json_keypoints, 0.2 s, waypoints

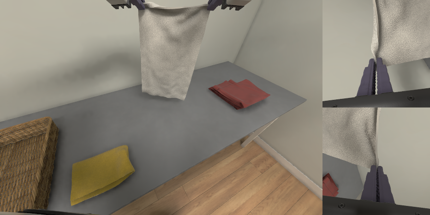R 676 -110 1308, 87 13 -47, 47 0 88, 2. L 678 132 1308, 87 -14 -47, -47 0 -88, 5. Base. Head 6 46. Camera 150 8 1345, 69 7 -72, 10 -100 0
{"right": {"points": [571.3, -125.9, 1364.5, 670.7, -110.0, 1298.3, 681.3, -110.1, 1318.0]}, "left": {"points": [572.7, 148.8, 1364.3, 671.7, 131.9, 1297.3, 683.4, 132.0, 1319.3]}, "base": [0.0, 0.0, 0.000], "head": [0.099, 0.799]}

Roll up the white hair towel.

{"right": {"points": [571.2, -126.1, 1364.7, 671.3, -110.1, 1299.6, 680.7, -110.2, 1317.2]}, "left": {"points": [572.7, 148.9, 1364.4, 671.3, 132.1, 1296.9, 683.6, 132.2, 1319.9]}}
